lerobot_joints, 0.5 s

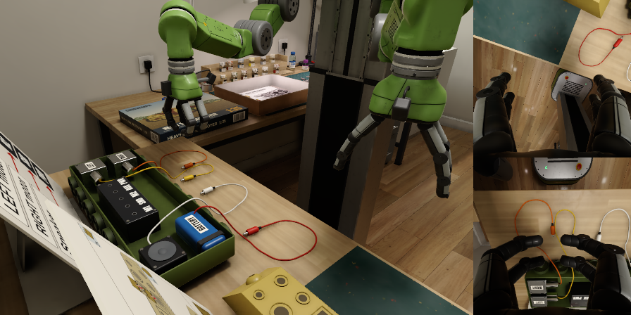R joints -16 -22 70 60 128 138 53, 455 -87 101, 0 0 -100, -1 100 0, 24, tips 18 -20 131, 18 20 131, -18 20 131, -18 -20 131. L joints 33 -40 91 63 63 -152 138, 365 384 167, 0 0 -100, 31 -95 0, 126, tips 18 74 147, 18 -74 147, -18 -74 147, -18 74 147. Torso joints 768. Base. Camera 832 578 420, -56 -69 -46, -78 63 0
{"right_j1.pos": -16.3, "right_j2.pos": -21.6, "right_j3.pos": 69.8, "right_j4.pos": 59.7, "right_j5.pos": 127.6, "right_j6.pos": 138.1, "right_j7.pos": 53.3, "right_grip.pos": 19, "right_thumb_x.pos": 18.4, "right_thumb_y.pos": -20.0, "right_thumb_z.pos": 130.7, "right_index_x.pos": 18.4, "right_index_y.pos": 19.8, "right_index_z.pos": 130.7, "right_middle_x.pos": -18.4, "right_middle_y.pos": 19.8, "right_middle_z.pos": 130.7, "right_ring_x.pos": -18.4, "right_ring_y.pos": -19.8, "right_ring_z.pos": 130.7, "left_j1.pos": 32.9, "left_j2.pos": -39.8, "left_j3.pos": 90.7, "left_j4.pos": 63.4, "left_j5.pos": 63.2, "left_j6.pos": -151.9, "left_j7.pos": 138.4, "left_grip.pos": 100, "left_thumb_x.pos": 18.4, "left_thumb_y.pos": 74.0, "left_thumb_z.pos": 146.6, "left_index_x.pos": 18.4, "left_index_y.pos": -74.1, "left_index_z.pos": 146.5, "left_middle_x.pos": -18.4, "left_middle_y.pos": -74.1, "left_middle_z.pos": 146.5, "left_ring_x.pos": -18.4, "left_ring_y.pos": 74.1, "left_ring_z.pos": 146.5, "t1.pos": 768.0, "forward.pos": 0.0, "left.pos": 0.0, "turn_left.pos": 0.0}

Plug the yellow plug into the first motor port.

{"right_j1.pos": -15.8, "right_j2.pos": -22.6, "right_j3.pos": 70.3, "right_j4.pos": 60.5, "right_j5.pos": 127.7, "right_j6.pos": 138.1, "right_j7.pos": 52.8, "right_grip.pos": 19, "right_thumb_x.pos": 18.4, "right_thumb_y.pos": -20.6, "right_thumb_z.pos": 130.9, "right_index_x.pos": 18.4, "right_index_y.pos": 19.4, "right_index_z.pos": 130.7, "right_middle_x.pos": -18.4, "right_middle_y.pos": 19.4, "right_middle_z.pos": 130.7, "right_ring_x.pos": -18.4, "right_ring_y.pos": -19.3, "right_ring_z.pos": 130.7, "left_j1.pos": 32.6, "left_j2.pos": -41.2, "left_j3.pos": 91.4, "left_j4.pos": 64.4, "left_j5.pos": 63.2, "left_j6.pos": -152.1, "left_j7.pos": 138.8, "left_grip.pos": 100, "left_thumb_x.pos": 18.4, "left_thumb_y.pos": 74.0, "left_thumb_z.pos": 146.6, "left_index_x.pos": 18.4, "left_index_y.pos": -74.1, "left_index_z.pos": 146.5, "left_middle_x.pos": -18.4, "left_middle_y.pos": -74.1, "left_middle_z.pos": 146.5, "left_ring_x.pos": -18.4, "left_ring_y.pos": 74.1, "left_ring_z.pos": 146.5, "t1.pos": 768.0, "forward.pos": 56.4, "left.pos": 87.9, "turn_left.pos": -5.0}
